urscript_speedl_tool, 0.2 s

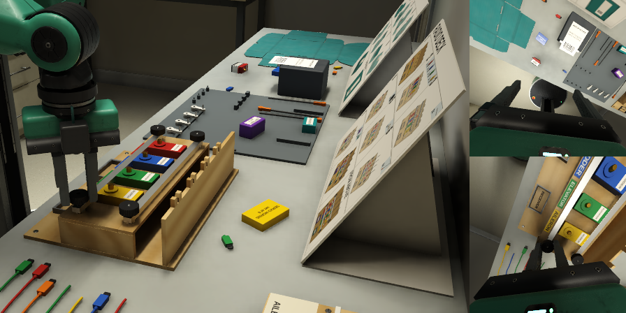R -196 354 614, 0 100 -1, 93 0 37, 24. L 35 112 1409, 0 100 0, 0 0 -100, 110. Base. Camera 431, 1 43 90, 100 -3 0

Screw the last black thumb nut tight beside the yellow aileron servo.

speedl(in_tool([0.000, 0.000, 0.000, -0.01, 0.04, 2.18]), a=5) # right
rq_move(213) # right
speedl(in_tool([0.000, 0.000, 0.000, 0.00, 0.00, 0.00]), a=5) # left
rq_move(0) # left
set_base([0.000, 0.000, 0.00])
